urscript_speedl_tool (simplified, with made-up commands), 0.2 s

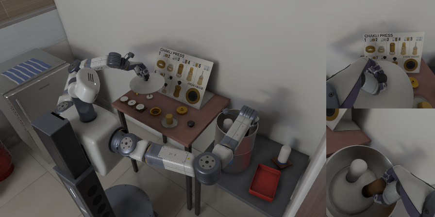R 345 931 883, 0 100 0, 46 0 89, 27, tips 15 18 124, 14 75 125, 6 44 63, -10 41 57, -22 42 51. L -169 778 1215, 51 84 -19, -35 0 -94, 25, tips 15 -26 125, 21 -66 125, 4 -66 126, -13 -59 121, -28 -62 110. Base. Camera 1210, -6 65 76, 100 8 0

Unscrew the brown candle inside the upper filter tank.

right: speedl(in_tool([-0.002, 0.005, -0.001, -0.01, 0.00, -1.74]), a=5)
right: rq_move(223)
right: set_thumb([0.000, 0.000, 0.000])
right: set_index([0.000, 0.000, 0.000])
right: set_middle([0.000, 0.004, -0.005])
right: set_ring([0.001, 0.007, -0.007])
right: set_little([0.000, 0.000, 0.000])
left: speedl(in_tool([0.000, 0.000, 0.000, 0.00, 0.00, 0.00]), a=5)
left: rq_move(228)
left: set_thumb([0.000, 0.000, 0.000])
left: set_index([0.000, 0.000, 0.000])
left: set_middle([0.000, 0.000, 0.000])
left: set_ring([0.000, 0.000, 0.000])
left: set_little([0.000, 0.000, 0.000])
set_base([0.000, 0.000, 0.00])
